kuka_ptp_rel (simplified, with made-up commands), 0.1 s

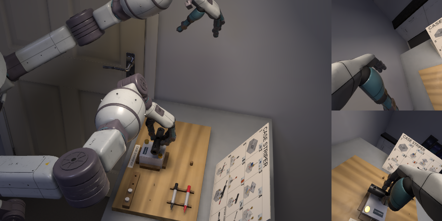R joints 147 30 -102 104 76 -86 98, 772 -23 145, -6 6 -100, 92 -38 -8, 18, tips 21 37 153, 35 76 155, 8 77 154. L joints 150 12 -68 38 54 -105 9, 940 195 477, -16 34 -93, -99 -4 16, 119, tips 21 14 152, 30 -130 154, 6 -130 154. Torso joints 294. Base. Camera 548 -1090 1157, 17 76 -63, 98 -17 6

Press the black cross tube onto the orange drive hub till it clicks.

R: PTP_REL {A1 -0.16, A2 0.00, A3 -0.05, A4 0.03, A5 -0.16, A6 0.07, A7 0.08}
R: GRIP(3.4)
